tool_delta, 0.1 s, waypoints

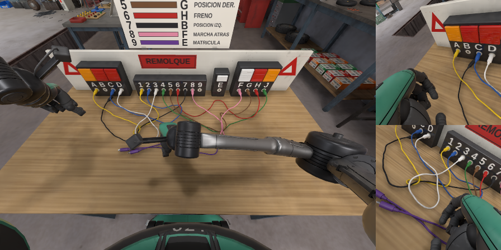R -86 415 229, -25 97 -6, -23 0 97, 13, tips 17 27 106, 17 67 107, 7 43 74, -10 40 66, -22 39 59. L -351 312 307, 16 97 19, 77 0 -64, 13, tips 17 -27 106, 18 -67 108, 6 -44 74, -10 -41 66, -22 -39 59. Base. Head 0 46. Camera 451, 0 79 61, 100 0 0

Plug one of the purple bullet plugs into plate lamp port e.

R603528522498500510500t500500500i500500500m500500500r500500500l500500500 L500500500500500500501t500501501i500500501m500500500r500500500l500500500 B500500500 E502498
